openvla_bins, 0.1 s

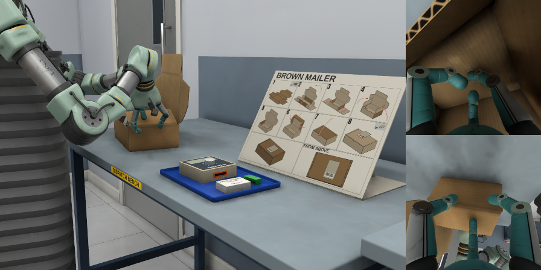R -181 -38 1353, -3 73 68, -99 -10 6, 62, tips 0 -41 147, 34 20 146, -32 18 145. L -236 6 1557, 4 99 12, -35 -9 93, 13, tips 0 -6 141, 17 -9 108, -17 -10 109. Base. Camera 1125, 0 -98 -20

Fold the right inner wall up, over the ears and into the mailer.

127 130 130 128 128 128 136 128 128 128 128 128 128 127 129 128 128 128 128 128 128 128 61 128 128 128 128 128 128 128 128 128 128 128 128
